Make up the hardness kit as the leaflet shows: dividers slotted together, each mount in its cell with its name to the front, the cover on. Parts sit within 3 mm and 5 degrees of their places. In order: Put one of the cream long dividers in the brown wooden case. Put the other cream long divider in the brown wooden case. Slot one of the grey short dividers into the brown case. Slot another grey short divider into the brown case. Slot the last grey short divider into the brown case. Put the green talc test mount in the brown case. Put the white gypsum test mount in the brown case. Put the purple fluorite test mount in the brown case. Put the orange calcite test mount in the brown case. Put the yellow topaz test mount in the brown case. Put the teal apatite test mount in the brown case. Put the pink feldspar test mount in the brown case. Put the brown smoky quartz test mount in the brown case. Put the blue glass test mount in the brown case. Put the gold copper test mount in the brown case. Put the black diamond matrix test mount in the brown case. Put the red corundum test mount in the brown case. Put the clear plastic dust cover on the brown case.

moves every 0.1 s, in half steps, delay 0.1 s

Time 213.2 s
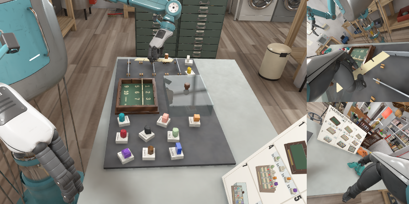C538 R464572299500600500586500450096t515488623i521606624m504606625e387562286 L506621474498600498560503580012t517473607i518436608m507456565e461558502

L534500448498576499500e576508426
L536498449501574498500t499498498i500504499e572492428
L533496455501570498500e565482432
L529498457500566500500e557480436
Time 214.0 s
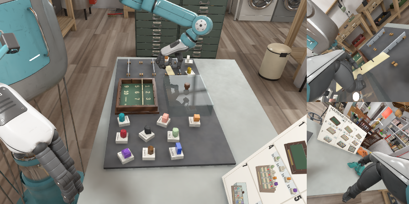C538 R464572299500600500586500450096t515488623i521606624m504606625e387562286 L518621457497600500600503502012t517473606i517436609m507456565e483554478

L513500482500530500500e517488470
L510500485500522500500e514490478
L506500490501514498500
L505500494501508498500
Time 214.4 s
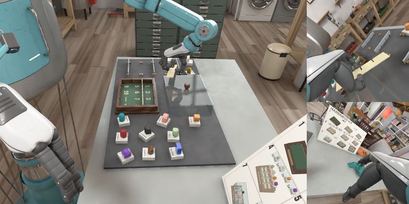C538 R464572299500600500586500450096t515488623i521606624m504606625e387562286 L521621453497600501598503479012t517473606i517436609m507456565e487552472

L503500497500504500500
hold
hold
hold
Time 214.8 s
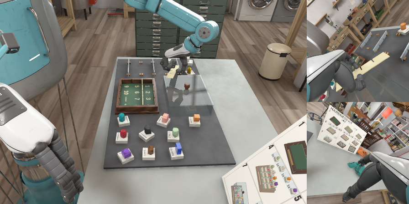C538 R464572299500600500586500450096t515488623i521606624m504606625e387562286 L522621452497600501597503475012t517473606i517436609m507456565e487552471

hold
L500506500
L500514500
L500520500
L500522500
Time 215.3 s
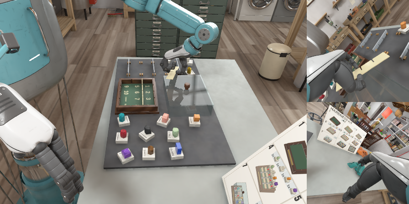C538 R464572299500600500586500450096t515488623i521606624m504606625e387562286 L521623452497600501597503475012t517473606i517436609m507456565e487553469

L500524500
L500522500
L500518500
L501514498
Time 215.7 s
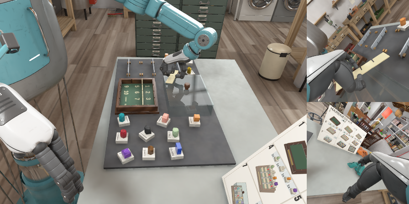C538 R464572299500600500586500450096t515488623i521606624m504606625e387562286 L521627453497600501597503475012t517473606i517436609m507456565e487554467

L500512500
L500510500
L500508500
L500506500
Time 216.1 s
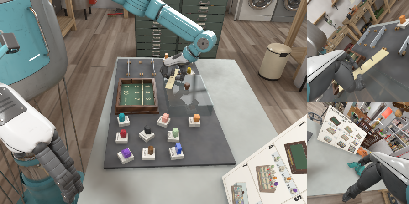C538 R464572299500600500586500450096t515488623i521606624m504606625e387562286 L521630452497600501597503475012t517473606i517436609m507456565e487555466

L500504500
hold
L500502500
hold
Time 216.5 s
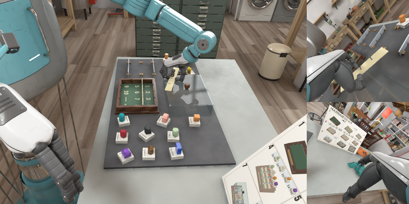C538 R464572299500600500586500450096t515488623i521606624m504606625e387562286 L521631452497600501597503475012t517473606i517436608m507456565e487556465

hold
Lt500499499i501502499
Lt500499500i500501500
Lt500501500i500499500
Lt500502500i500498500
Lt499503500i499497500
